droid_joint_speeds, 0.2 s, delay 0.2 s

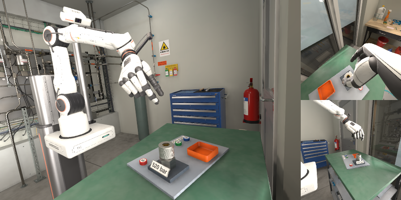R joints -15 -8 118 -53 53 104, 613 60 302, 43 30 -85, 37 -92 -13, 52, tips 22 15 177, 22 114 178, 9 62 105, -14 57 94, -30 56 84. Torso joints 540. Base. Camera 915 -379 364, -60 79 -14, 80 59 -10

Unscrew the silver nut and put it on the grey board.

[-0.12, 0.85, -0.67, -0.29, 0.95, -0.40, 0.66, 0.000, -0.028, 0.005, 0.000, 0.036, 0.005, 0.001, 0.000, 0.009, -0.001, 0.000, 0.008, -0.001, -0.001, 0.009, 0.000, 0.000, 0.000, 0.00]
